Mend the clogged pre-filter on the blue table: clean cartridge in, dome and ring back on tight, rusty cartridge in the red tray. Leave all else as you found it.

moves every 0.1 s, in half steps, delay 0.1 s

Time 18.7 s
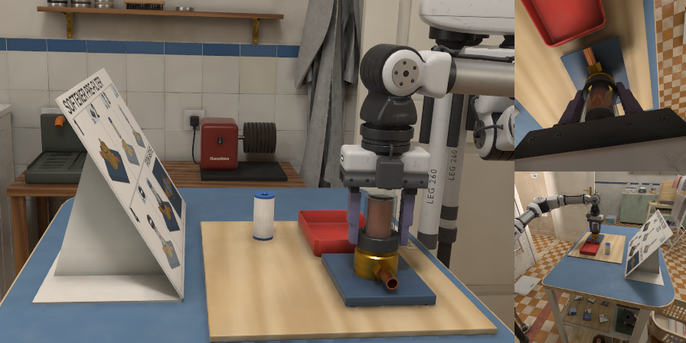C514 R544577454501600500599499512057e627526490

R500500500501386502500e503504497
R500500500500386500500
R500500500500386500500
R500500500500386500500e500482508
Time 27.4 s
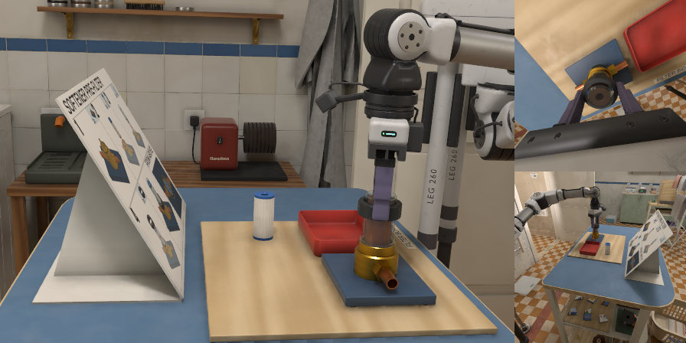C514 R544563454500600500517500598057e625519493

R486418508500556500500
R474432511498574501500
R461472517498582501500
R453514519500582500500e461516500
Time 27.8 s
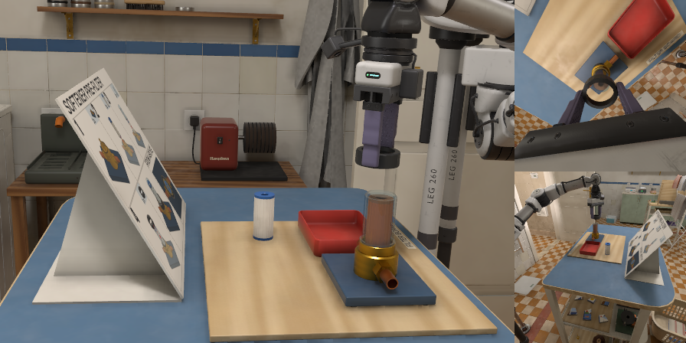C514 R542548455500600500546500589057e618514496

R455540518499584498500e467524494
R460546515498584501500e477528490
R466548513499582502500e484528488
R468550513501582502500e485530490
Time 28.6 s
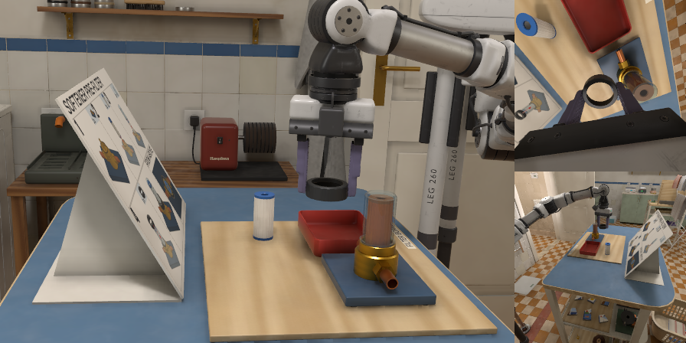C514 R526563462500600500598500479057e608526493

R470558512501582502500e481536493
R468562513501582502500e482534495
R468562513498574501500
R472558512498562501500
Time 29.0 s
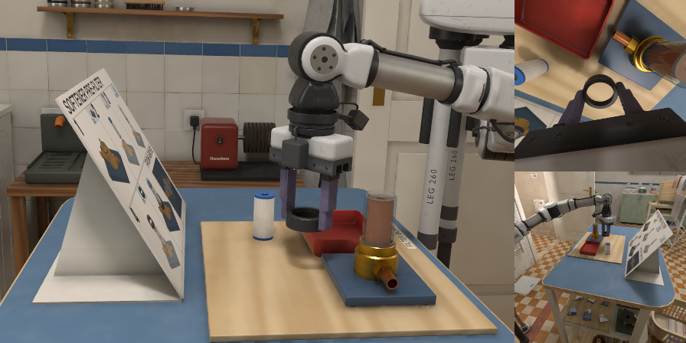C514 R519575465500600500569500427057e604533492

R478550510500546500500
R485538506500530500500
R492520502500516500500
hold
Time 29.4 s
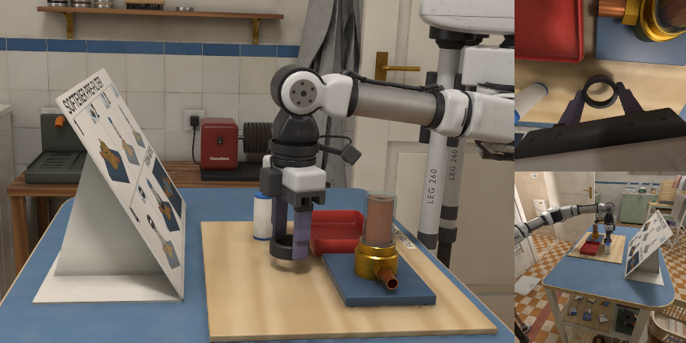C514 R514586467500600500539500408057e600540491

hold
R500508500
R500518500
R502522499
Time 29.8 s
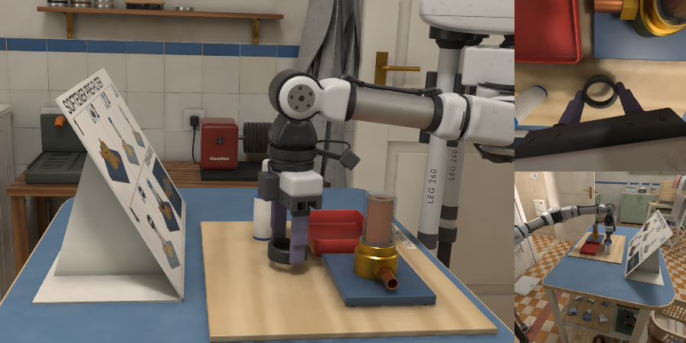C514 R514587467500600500536500407057e600540491

R502518499
R500510500
R500504500
hold
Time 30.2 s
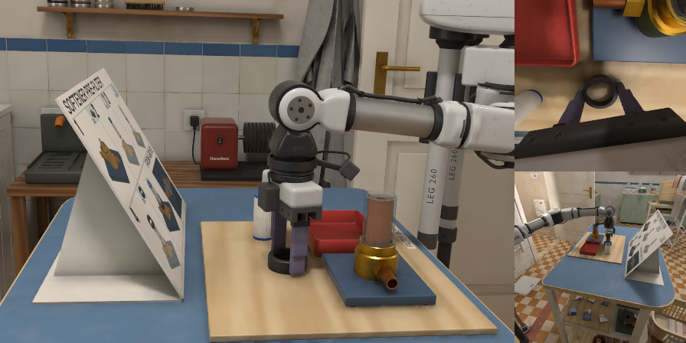C514 R514591467500600500537500407057e601542491

hold
R500500500
hold
hold
hold
R500500500500500500519
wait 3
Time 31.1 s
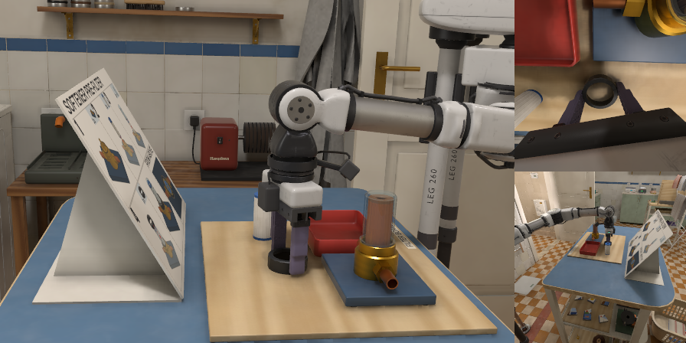C514 R514591467500600500537500407057e601542491

hold
hold
R500492500498502501500
R500472500499510502500
R499450498495526503500
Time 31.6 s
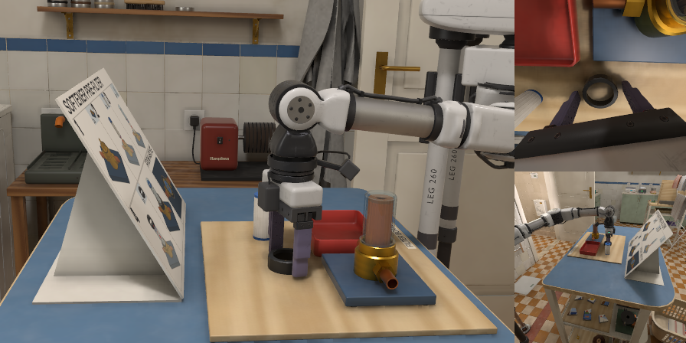C514 R514590467500600500536500407076e601542491

R503430497489550505500
R505420497483572507500e523458502
R511422493479582506500e535458501
R513430494476584504500e537466498
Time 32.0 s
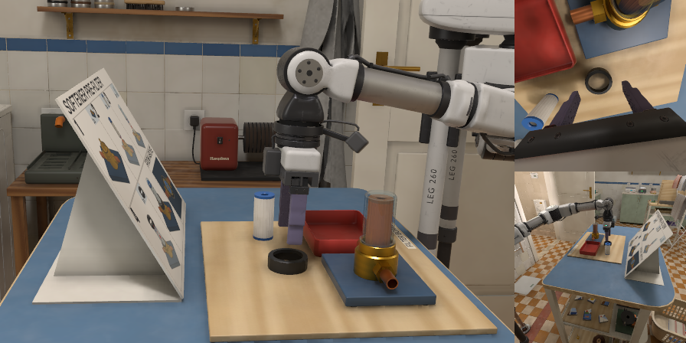C514 R515577466495600493503493400076e604536491

R519438493475584500500e541472497
R523440494473586499500e547472498
R529446494470584496500e553476496
R535452493469582492500e557480497
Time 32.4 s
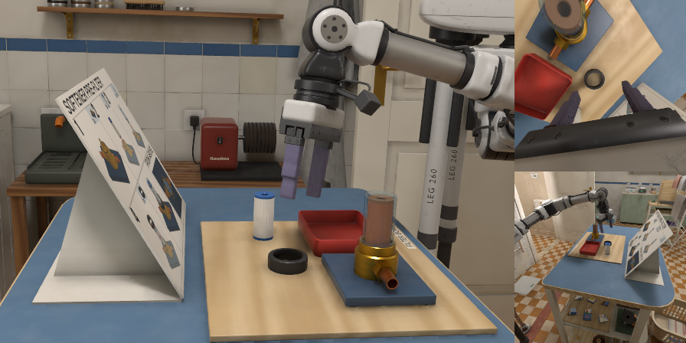C514 R518564465488598483452479415076e613529491

R541458491468582490500e564484497
R547464489466582488500e570490498
R554472492463580485500e576494498
R558480491462578483500e583498500
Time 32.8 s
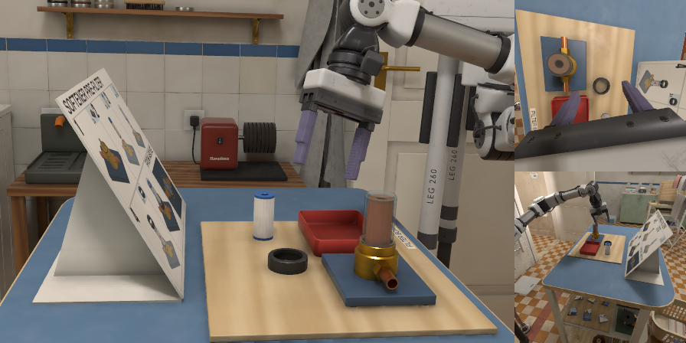C514 R527554463478593469409469473076e626526490

R564488491461576479500e588504503
R568496490461570479500e588510505
R564504491466562480500e585516508
R554514492471548483500e570518508
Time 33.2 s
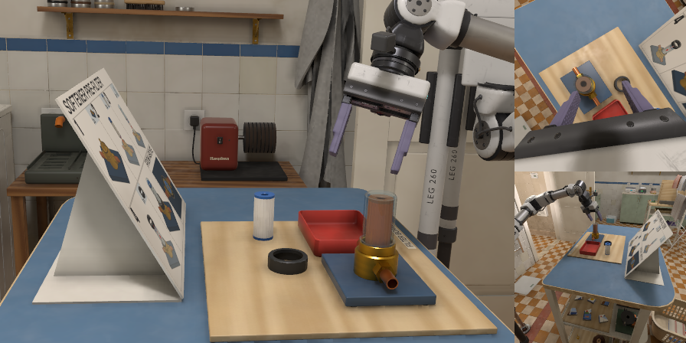C514 R538551462471587460405481526076e644526491

R534524495480532487500e549518505
R516522498488520493500
R506514498
R502504499499502498500
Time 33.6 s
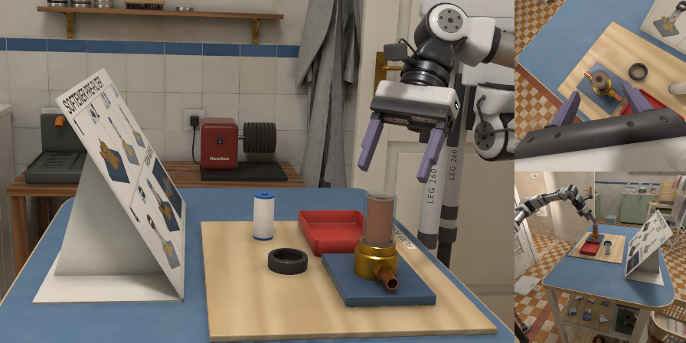C514 R548554460466582453418499558076e655530492

hold
R500500500
R497506497
R493518489
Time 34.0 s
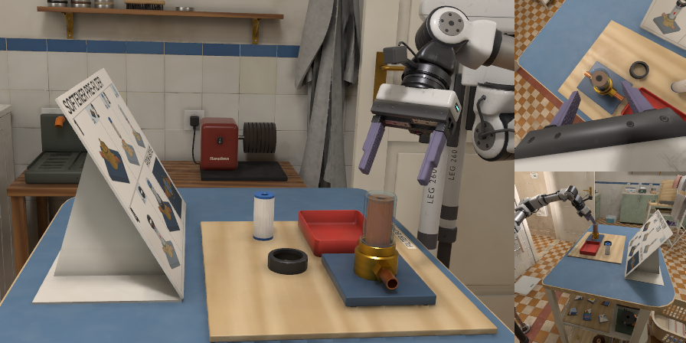C514 R548555460466582453419500559076e656530492

R487532483
R483544474
R478550471
R478550471
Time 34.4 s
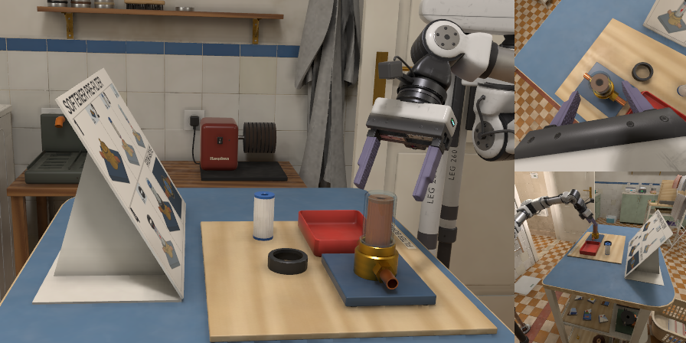C514 R546561457466582454419500559076e654533490

R481544476e483516492
R487534483
R493520488
hold
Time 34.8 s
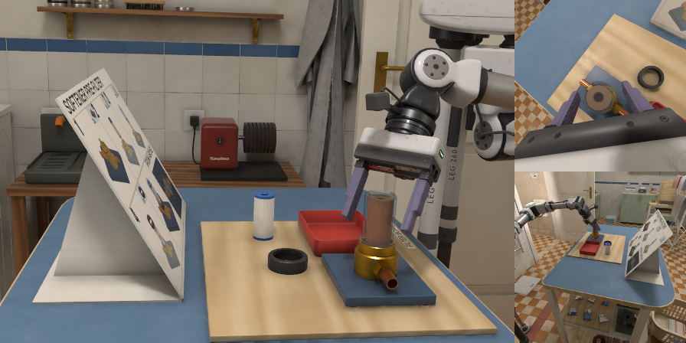C514 R542570452466582454419500559076e650538488

hold
R500500500
R500500500
R500500500500500500460
R500500500500500500460
R500500500500500500460
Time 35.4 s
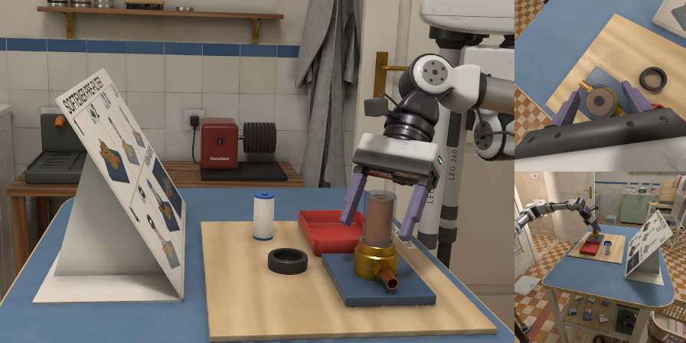C514 R542571451466582453419500559076e650538488

hold
R500500500500500500467
hold
hold
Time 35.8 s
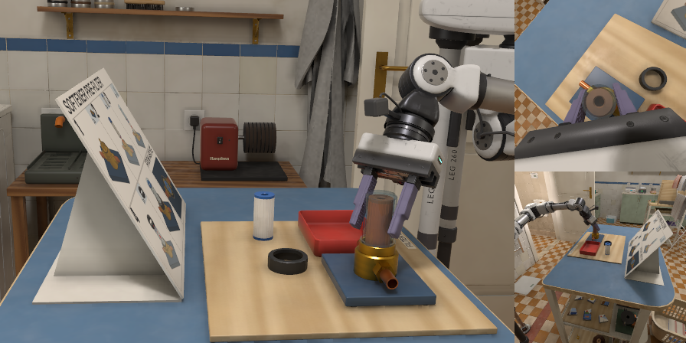C514 R542571451466582453419500559045e650538488

hold
R500494500
R500476500
R500456500
R501438502
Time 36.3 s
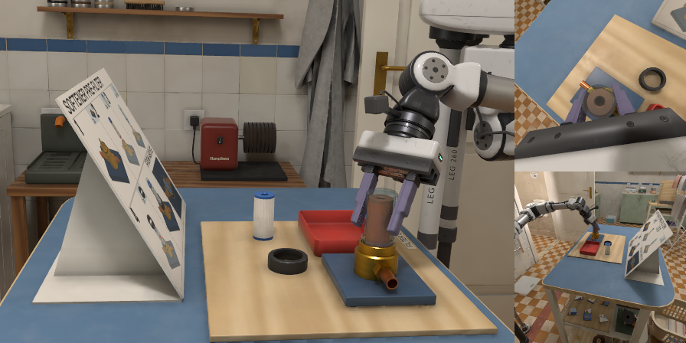C514 R542569451466582453419500559043e650538488

R501426502e490462509
R500414500e489454511
R489416499e475458509
R465434495e454466504
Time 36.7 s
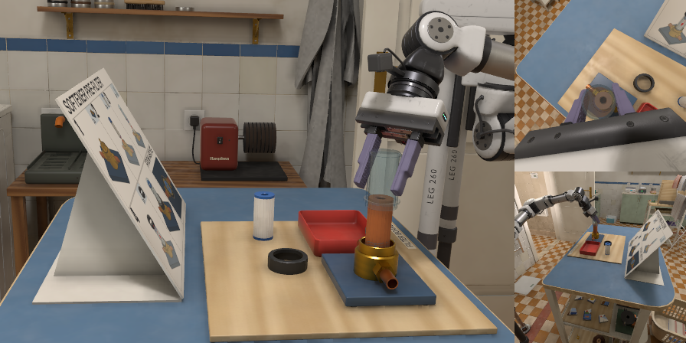C514 R542554451466582453419500559043e648530490

R442468493500498500500e436476501
R427520489500496500500
R422560488498496501500
R425580489498496501500
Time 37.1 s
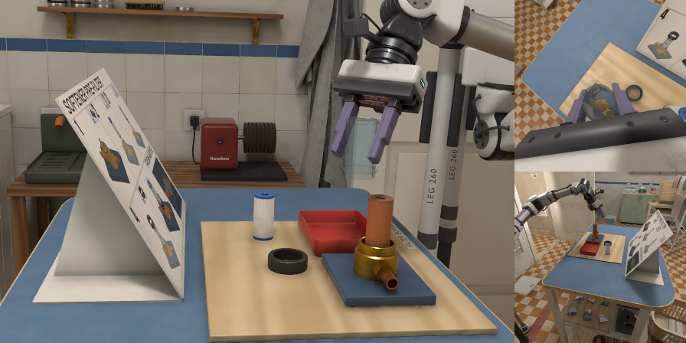C514 R531547449467582453418500557043e636526490

R427584491
R430586492501496502500
R436586492e445536496
R444578492500498500500
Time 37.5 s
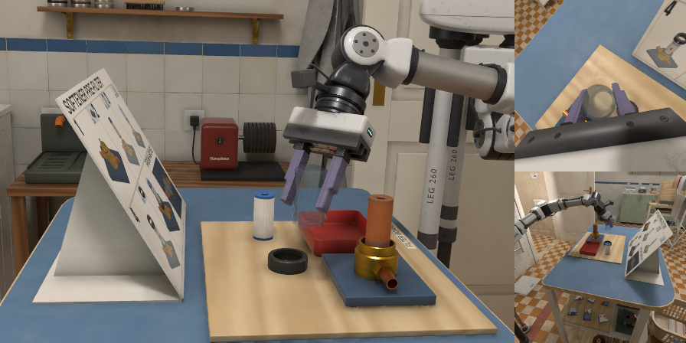C514 R516565447468582452417500555042e622534488

R457564493498498501500
R470550496
R483536498
R494516500
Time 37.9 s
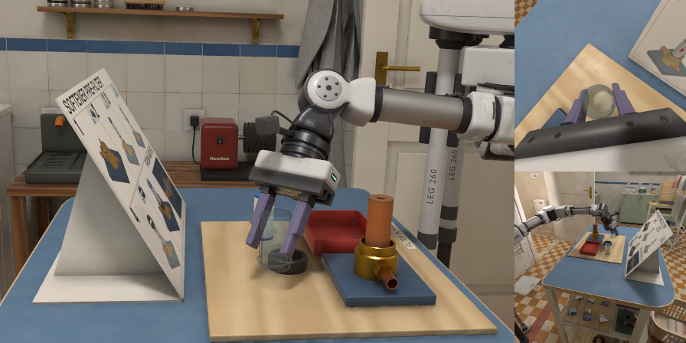C514 R506578446469582451416500554042e613540488

hold
R500500500
hold
R500504500
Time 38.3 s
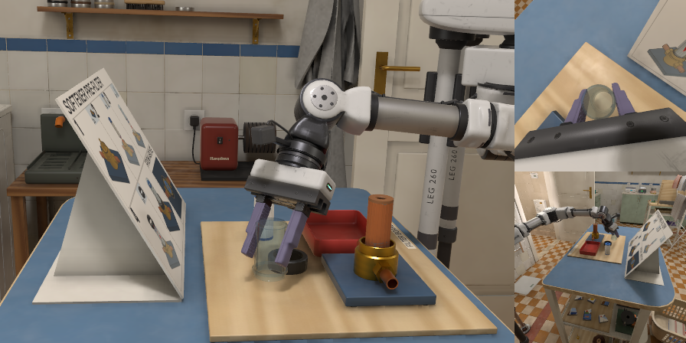C514 R505581446469581451416500554043e612542487

R500512500
R500520500502500499500
R500520500
R500516500
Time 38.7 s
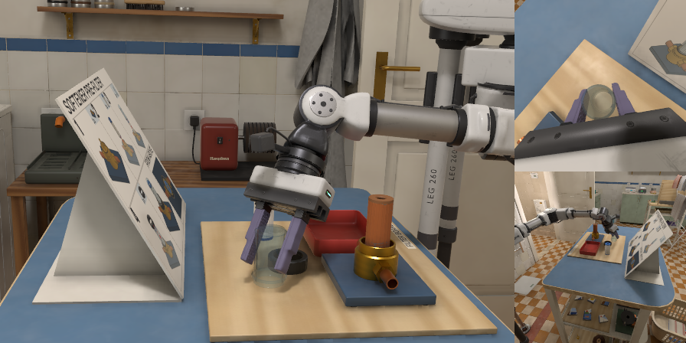C514 R505584446469582452416500554042e612543487

hold
hold
R500506500500500500527
hold
hold
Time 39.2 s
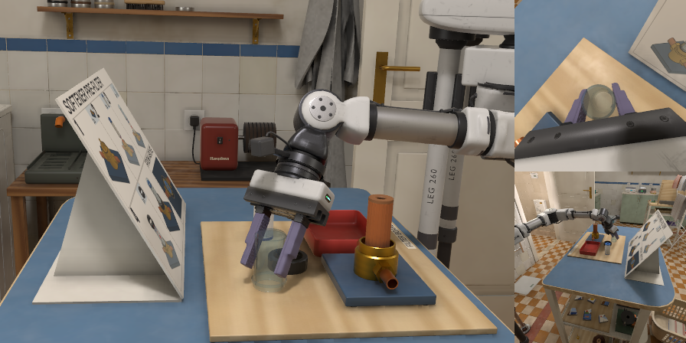C514 R505585446469582451416500554043e612544487

hold
hold
R500498500
hold
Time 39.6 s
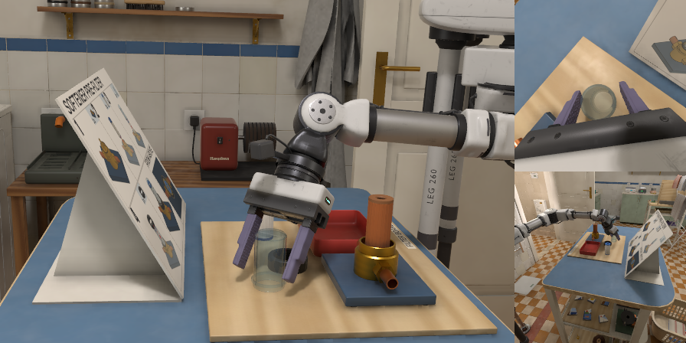C514 R505586446469582452416500554068e612544487

hold
R502492501
R506472507e507480502
R510448514e507466504
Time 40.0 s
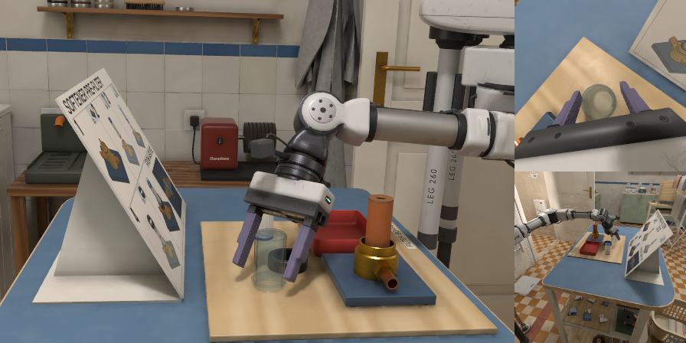C514 R505585446469582452416500554070e613544487

R514424521e508458506
R524412527502500499500e519454507
R541408528502502499500e537452507
R562420529501504498500
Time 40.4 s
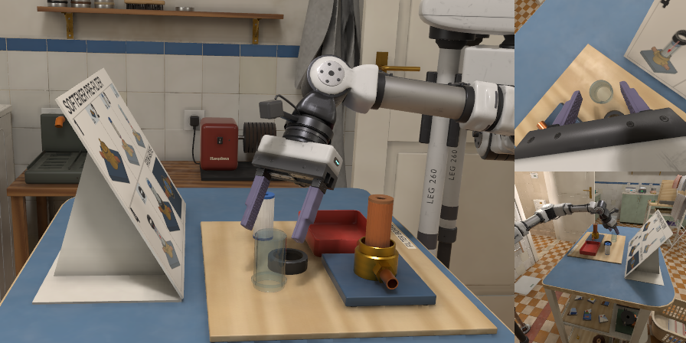C514 R508570450469582452416500554070e615536488

R581438526503504497500
R596458524503504497500
R605476521503504497500e600490504
R605490519503504497500e602496508
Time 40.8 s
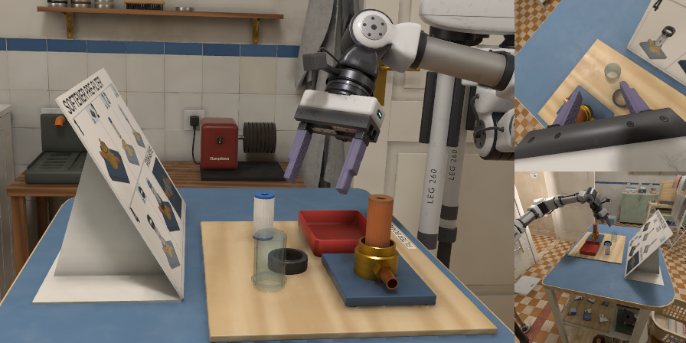C514 R524557456468583454417500556070e630529489

R593498514e589504509
R575504509502502499500e571508510
R553506506
R535504505
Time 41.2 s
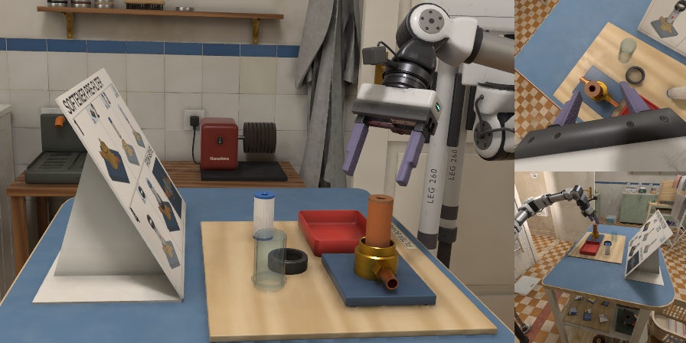C514 R544555459468584456419500558070e649529491

R515502502
hold
R500502500502500499500
hold
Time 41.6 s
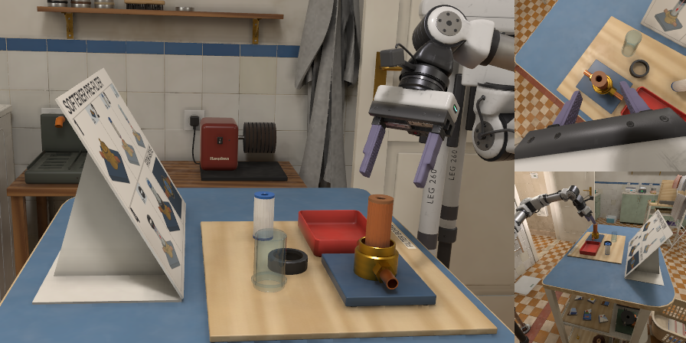C514 R548556460468584456419500559070e654530491

hold
R496514493
R490528484
R483544476
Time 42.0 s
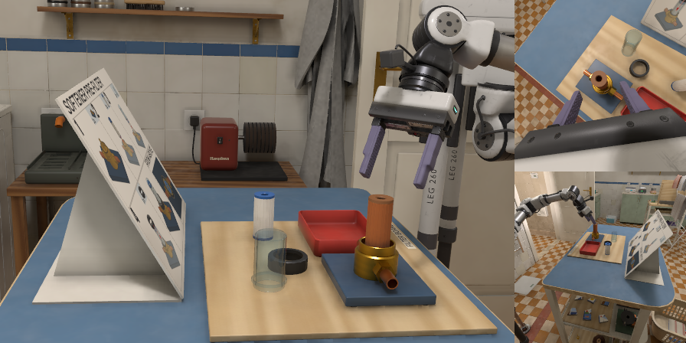C514 R548556460468584457419500559070e654531491

R480552472
R481552474
R483548476e485518492
R487538481
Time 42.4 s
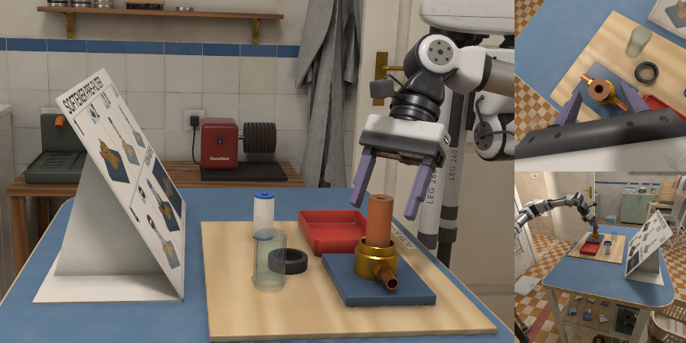C514 R545566455468584457419500559070e650537489

R491524488
R494512493
hold
hold
